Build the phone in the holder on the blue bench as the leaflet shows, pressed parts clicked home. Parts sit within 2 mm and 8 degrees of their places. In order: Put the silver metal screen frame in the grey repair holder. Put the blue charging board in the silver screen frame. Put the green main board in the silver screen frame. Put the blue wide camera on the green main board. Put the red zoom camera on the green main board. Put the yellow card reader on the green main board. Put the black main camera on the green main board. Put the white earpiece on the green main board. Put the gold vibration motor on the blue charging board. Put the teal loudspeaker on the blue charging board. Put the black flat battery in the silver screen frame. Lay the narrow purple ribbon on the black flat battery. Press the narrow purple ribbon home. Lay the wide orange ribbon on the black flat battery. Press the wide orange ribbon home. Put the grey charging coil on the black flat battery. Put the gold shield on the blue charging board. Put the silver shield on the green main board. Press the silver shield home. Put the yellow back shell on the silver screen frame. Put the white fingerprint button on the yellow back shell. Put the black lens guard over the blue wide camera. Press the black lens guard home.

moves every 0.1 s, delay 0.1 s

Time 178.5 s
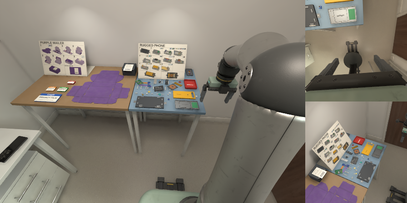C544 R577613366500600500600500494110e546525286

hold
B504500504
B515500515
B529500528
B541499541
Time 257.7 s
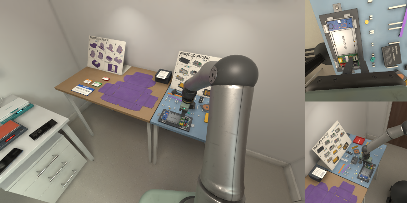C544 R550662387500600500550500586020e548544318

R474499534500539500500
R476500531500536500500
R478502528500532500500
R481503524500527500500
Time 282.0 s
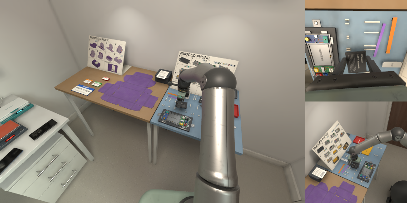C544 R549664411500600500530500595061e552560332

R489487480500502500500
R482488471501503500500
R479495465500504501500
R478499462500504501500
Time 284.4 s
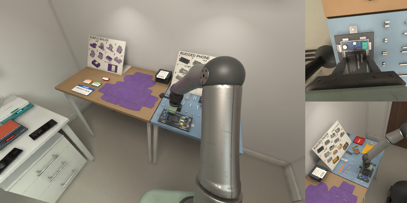C544 R533668385498600500540500592061e545546321

R500502501501500500500
R500501500
R500501500500499500500
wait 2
R500502500500499500510
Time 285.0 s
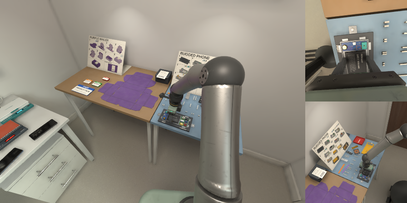C544 R533668384498600501540500592061e545546320

R500502500500499500506
R500502500500500500500
hold
R500499500
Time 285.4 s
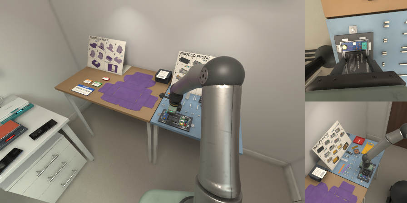C544 R533668384498600501540500592067e545546320

R500495499
R499490499
R499486499
R502487514500501500485
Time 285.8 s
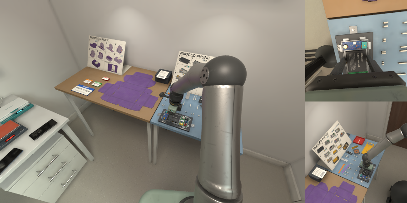C544 R533665384498600501539500592067e545544318

R507489538500503500500
R509494553499504500485
R509497556499505499500
R508499554500505499486
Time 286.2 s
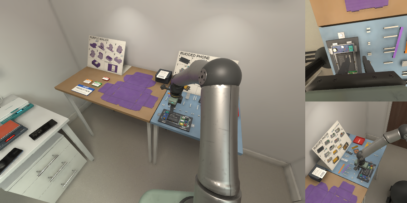C544 R536661401499600500544501590037e545554328

R508500551501504500500
R508501548501504500495
R506502543500503499500
R505503538500503499500
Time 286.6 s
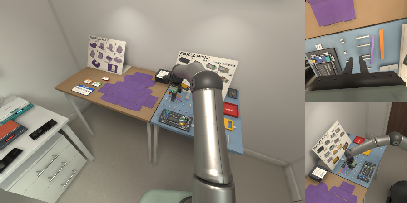C544 R539661424499600500550501587018e545573341

R505504533501503500500
R504504523501502500500
hold
hold
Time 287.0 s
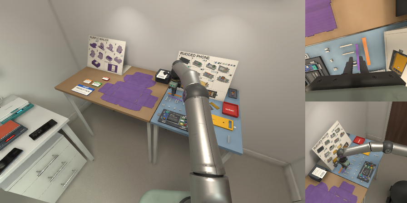C544 R541662435500600499553501585018e544588346

R500499500
hold
R502501500501500499500
R505504497503500498500
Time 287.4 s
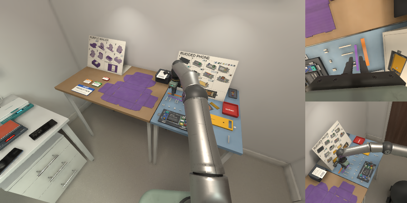C544 R541662436500600500553500585018e544588346

R507508494505500497500
R509512493506500497500
R507515495504500498500
R504515499
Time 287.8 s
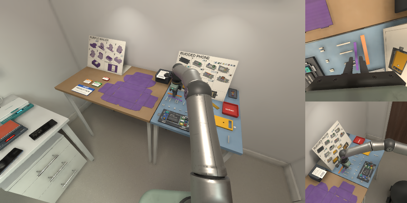C544 R544666434504600507552492585018e545580344

R501512501
R500508501
R500504500
hold
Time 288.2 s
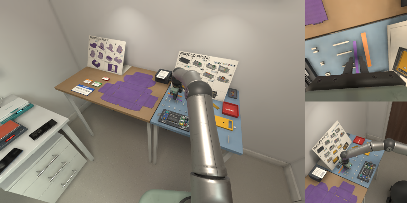C544 R545671433504600508552491585018e545581344

R500500500
hold
hold
R500500500500500500497
hold
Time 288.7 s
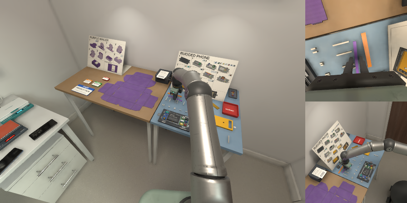C544 R545671433504600508552491585018e545581344

R500500500500500500497
hold
R500500500500500500497
hold
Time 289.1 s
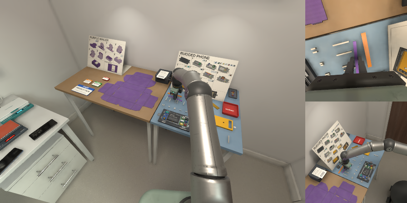C544 R545671433504600508552491585009e545581344

R500500500500500500497
hold
R500498500
R500495500
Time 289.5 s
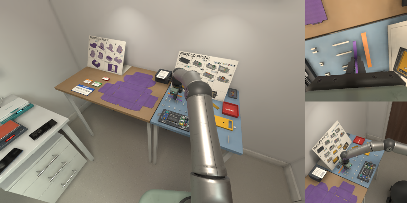C544 R545671433504600508552491585008e545581344

R500492500
R500489500
R500487500
R500487500
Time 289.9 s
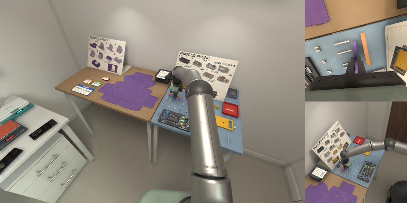C544 R545666433504600508552491585008e545579343

R500491500
R500496500
hold
hold
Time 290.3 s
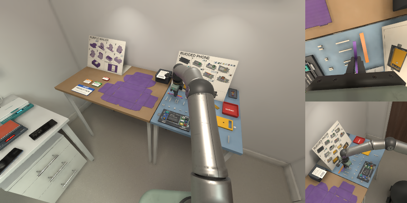C544 R545664433504600508552491585008e545578343

R498494489500499500500
R496489477500498500500
R494489466499497500500
R492494459499497501500
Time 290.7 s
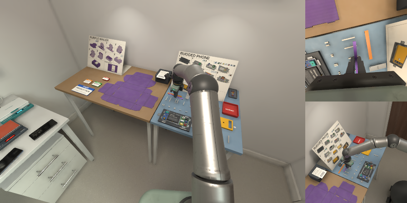C544 R543661424504600508550491586008e545566337

R491496454499496501500
R491497450498496501500
R491500449498496501500
R491502450499496501500
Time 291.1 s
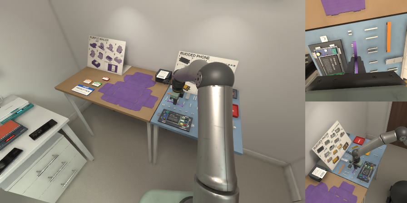C544 R539660402502600507545493589008e545550324

R491503453498496501500
R492505457498496501500
R494508464499497501500
R495510473499498500500
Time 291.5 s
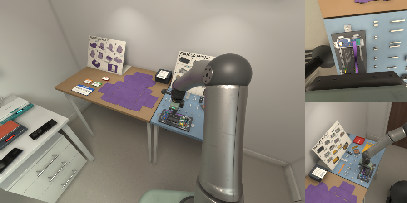C544 R536662383500600505540495592008e545541315

R497507485
hold
hold
hold
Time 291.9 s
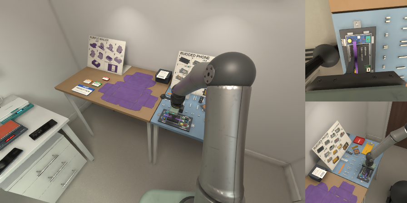C544 R535664379501600505539495592008e545540314

R500501501499499501500e498501502
R500503501e499502503
R500506501
R501507500
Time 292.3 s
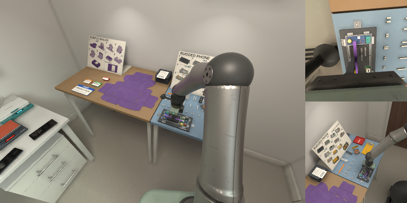C544 R535665380500600504538496592008e544541315

R500506500
R500504500
R500503500
R500503500
